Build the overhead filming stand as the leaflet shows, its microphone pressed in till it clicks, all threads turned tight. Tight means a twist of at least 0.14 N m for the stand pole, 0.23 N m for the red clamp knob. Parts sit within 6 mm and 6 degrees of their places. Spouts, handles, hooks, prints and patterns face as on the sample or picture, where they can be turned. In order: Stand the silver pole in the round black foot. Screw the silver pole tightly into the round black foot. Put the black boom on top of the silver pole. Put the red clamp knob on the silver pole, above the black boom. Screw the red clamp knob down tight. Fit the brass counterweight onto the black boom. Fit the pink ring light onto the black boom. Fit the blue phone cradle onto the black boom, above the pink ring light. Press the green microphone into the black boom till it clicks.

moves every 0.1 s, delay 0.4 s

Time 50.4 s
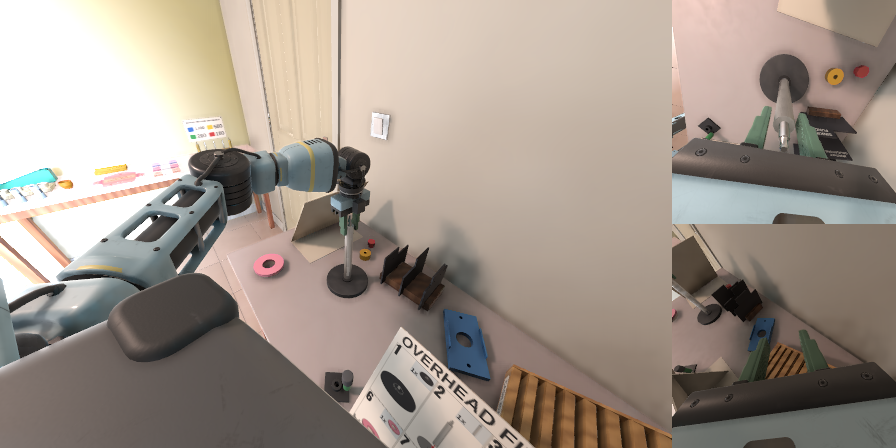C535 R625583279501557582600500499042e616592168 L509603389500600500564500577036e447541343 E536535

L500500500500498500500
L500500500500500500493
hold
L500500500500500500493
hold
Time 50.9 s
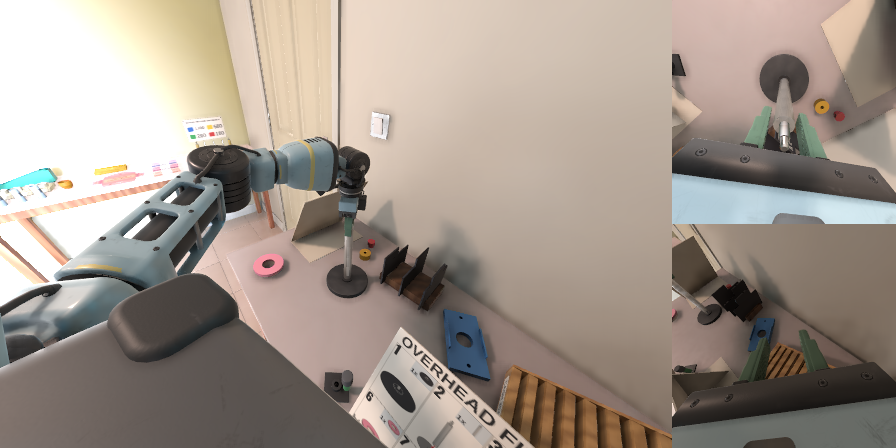C535 R625583279501557582600500499042e616592168 L509603388500600500520500598036e447540343 E536535

L500500500500504500500
L500500500500522500500
L500500500500541500493
L500500500500551500504
L500500500500552500500
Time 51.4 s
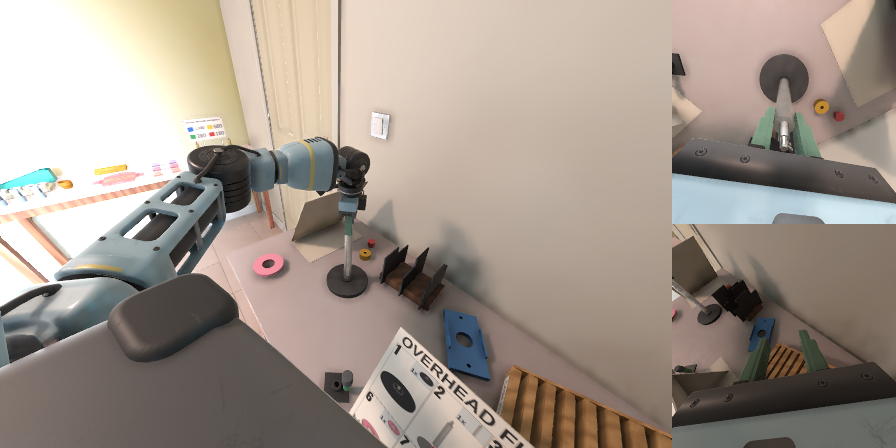C535 R625583279501557582600500499042e616592168 L509603388500600500522500598026e447540343 E536535

L500500500500553500500
L500500500500552500500
L500500500500552500500
L500500500500552500500
L500500500500553500500
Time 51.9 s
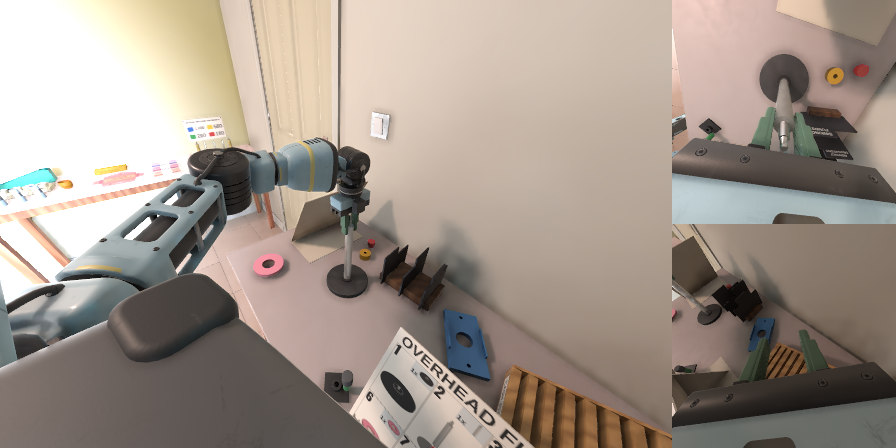C535 R625583279501557582600500499042e616592168 L509603388500600500589500546026e447542343 E536535

L500500500500553500500e500499500
L500500500500553500500
L500500500500553500500
L500500500500552500500
L500500500500552500500
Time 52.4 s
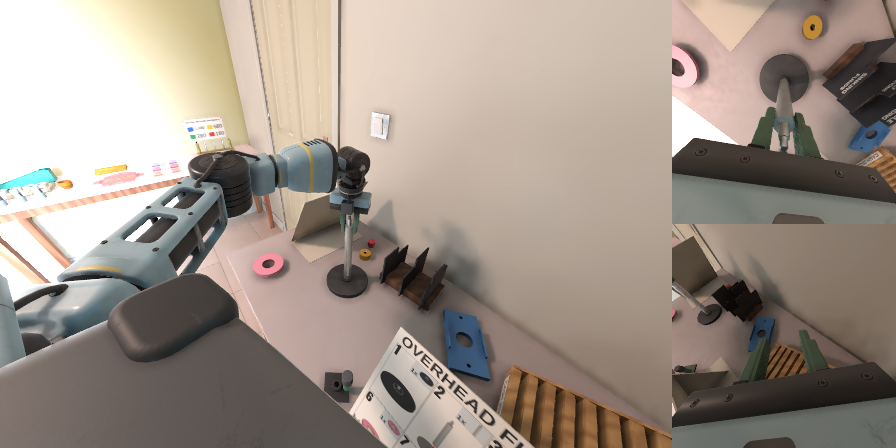C535 R625583279501557582600500499042e616592168 L509603388500600500588500453026e447542343 E536535

L500500500500552500500
L500500500500553500500
L500500500500553500500
L500500500500552500500e500498500
L500500500500553500500
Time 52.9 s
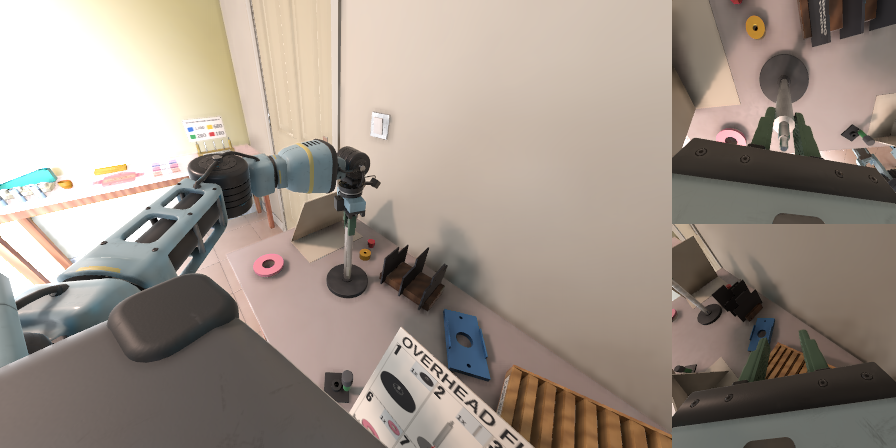C535 R625583279501557582600500499042e616592168 L509603388500600500511500401026e446543343 E536535

L500500500500553500500
L500500500500552500500
L500500500500552500500
L500500500500552500500
L500500500500552500500
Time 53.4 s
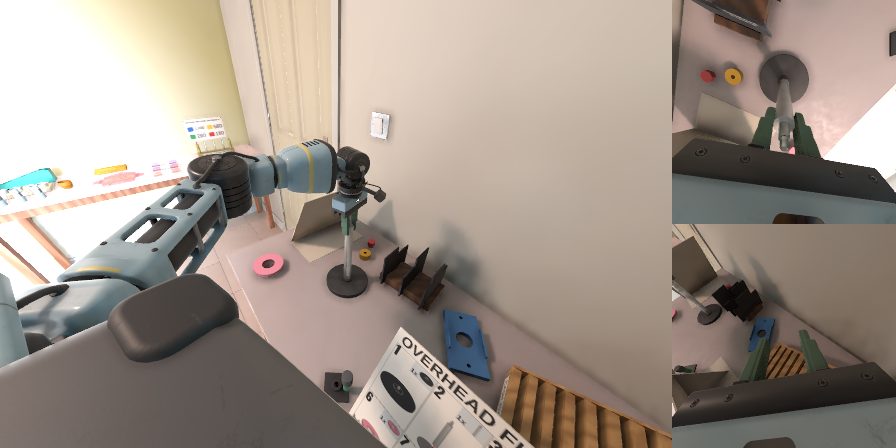C535 R625583279501557582600500499042e616592168 L509603388500600500424500435026e446544343 E536535

L500500500500553500500
L500500500500549500500
L500500500500531500500
L500500500500512500500
hold
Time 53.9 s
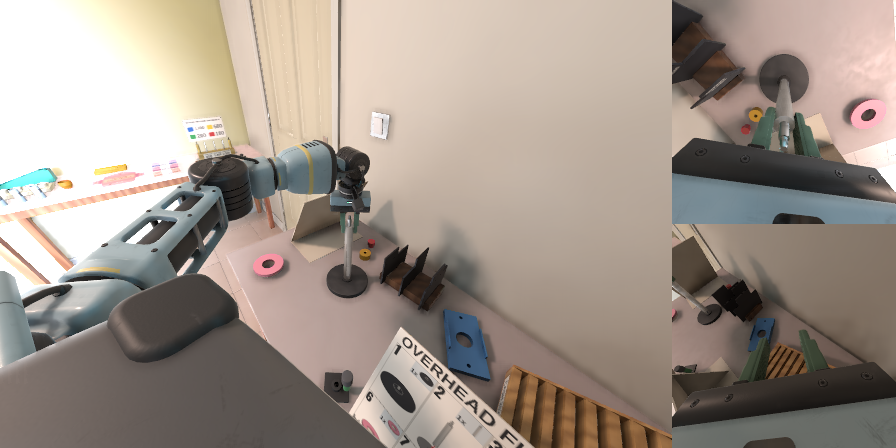C535 R625583279501557582600500499042e616592168 L509603388501600500403501526026e446545343 E536535

hold
L500500500500500500510
L500500500500496500500
L500500500500478500500e501496500
L500500500500459500500
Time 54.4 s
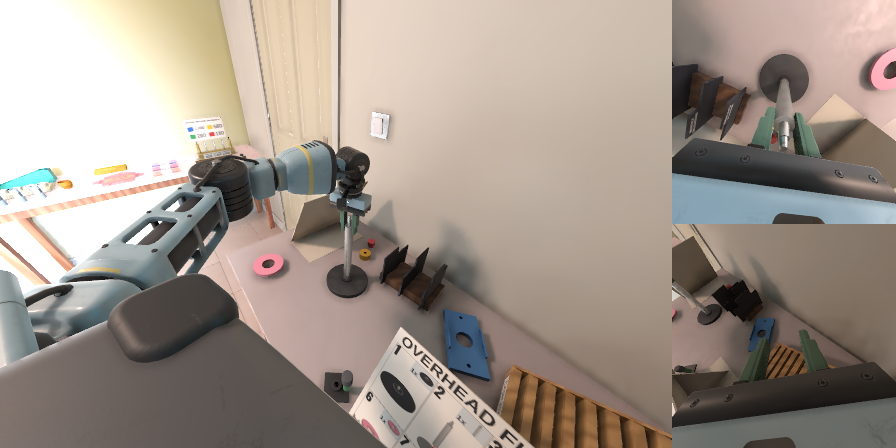C535 R625583279501557582600500499042e616592168 L509603388501600500415501552026e446545343 E536535

L500500500500449500500
L500500500500447500500
L500500500500446500500
L500499500500447500500
L500500500500447500500
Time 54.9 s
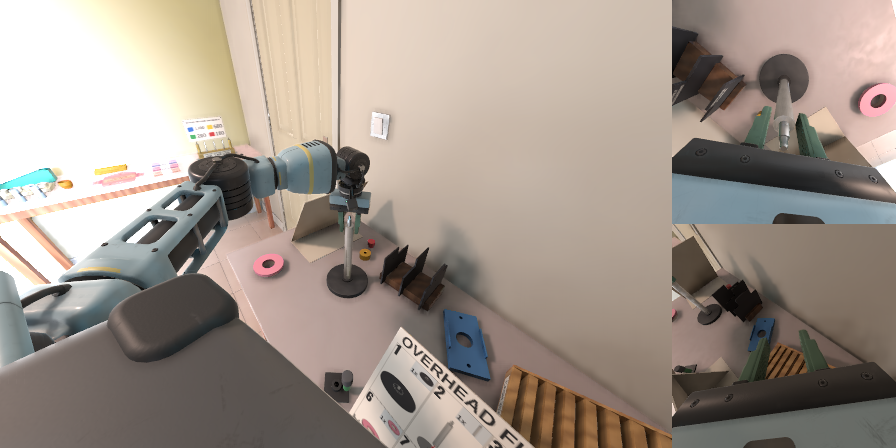C535 R625583279501557582600500499042e616592168 L509603388501600500400501505036e446544343 E536535

L500500500500447500500e500496500
L500500500500447500500
L500500500500447500500
L500500500500447500500
L500500500500446500500
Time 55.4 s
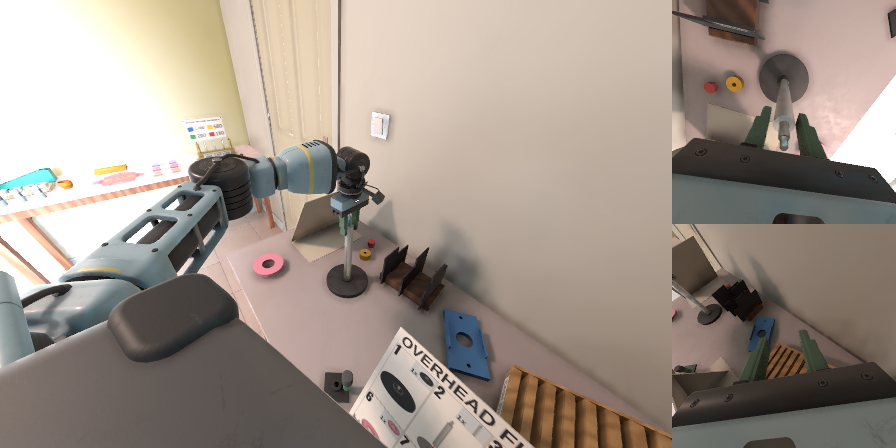C535 R625583279501557582600500499042e616592168 L509603388500600500441500419036e446544343 E536535

L500500500500446500500
L500500500500447500500
L500500500500447500500e501496499
L500500500500450500500
L500499500500469500500
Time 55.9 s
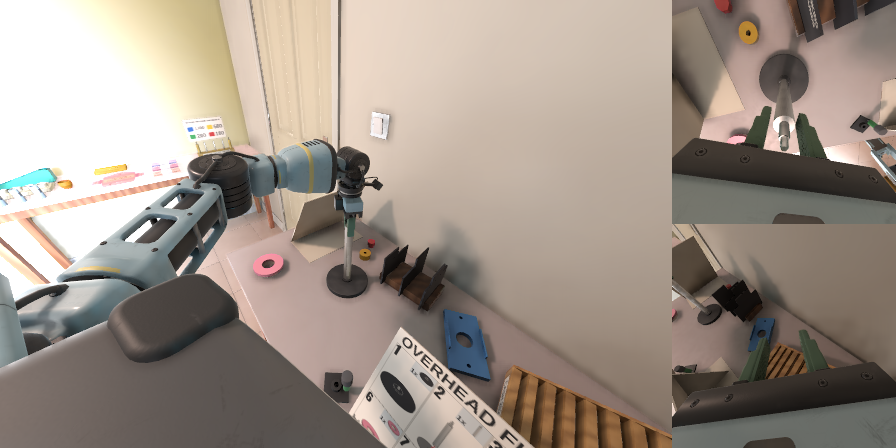C535 R625583279501557582600500499042e616591168 L509603388500600500535500406036e446543343 E536535

hold
L500500500500498500500
L500499500501500500493
L500500500
L500500500500500500493
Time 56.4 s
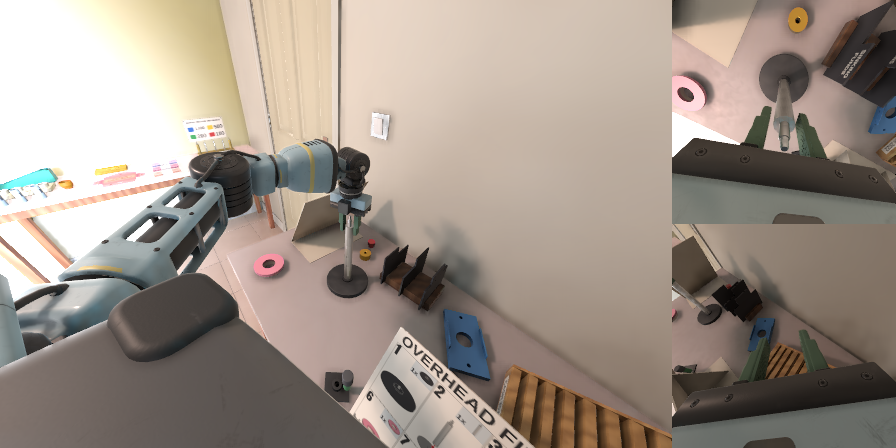C535 R625584279501557582600500499042e616592168 L509604389500600499586499448036e447543343 E536535

L500500500499500500493
hold
hold
L500500500500504500493
L500500500500522500504
